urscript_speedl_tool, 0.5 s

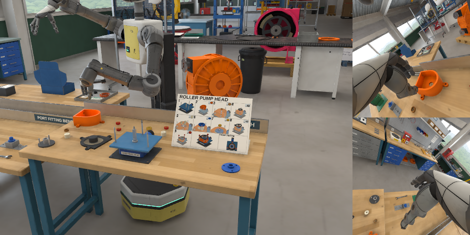R -739 172 1859, 0 100 0, -84 0 -54, 104, tips 9 -10 133, 25 112 135, 7 113 135, -11 113 131. L -545 548 1866, -15 93 34, 38 37 -85, 32, tips 15 -27 134, 25 -75 135, 6 -75 135, -11 -75 131. Base. Camera 1638, -1 35 93, 100 2 0

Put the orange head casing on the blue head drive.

speedl(in_tool([0.000, 0.000, 0.000, 0.00, 0.00, 0.00]), a=5) # right
rq_move(0) # right
set_thumb([0.000, 0.000, 0.000]) # right
set_index([0.000, 0.000, 0.000]) # right
set_middle([0.000, 0.000, 0.000]) # right
set_ring([0.000, 0.000, 0.000]) # right
speedl(in_tool([-0.045, -0.063, 0.182, 0.15, 0.28, 0.63]), a=5) # left
rq_move(177) # left
set_thumb([0.000, 0.000, 0.000]) # left
set_index([0.000, 0.000, 0.000]) # left
set_middle([0.000, 0.000, 0.000]) # left
set_ring([0.000, 0.000, 0.000]) # left
set_base([0.000, 0.000, 0.000])
